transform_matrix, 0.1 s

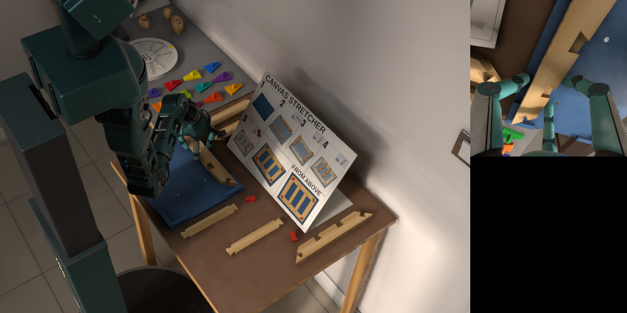R 371 201 31, -6 -1 -100, -100 3 6, 60, tips 0 -45 153, 29 17 153, -32 18 151. Base. Camera -227 -881 1457, 37 53 -76, 82 -57 0
matrix: -0.032 -0.998 -0.055 0.371 -0.999 0.033 -0.011 0.201 0.013 0.055 -0.998 0.031; gripper: 0.060; thumb: 0.000 -0.045 0.153; index: 0.029 0.017 0.153; middle: -0.032 0.018 0.151
base: 0.000 0.000 0.000

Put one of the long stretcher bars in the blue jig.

matrix: -0.032 -0.998 -0.058 0.371 -0.999 0.032 -0.011 0.202 0.013 0.058 -0.998 0.031; gripper: 0.071; thumb: 0.000 -0.043 0.153; index: 0.037 0.022 0.153; middle: -0.037 0.021 0.152
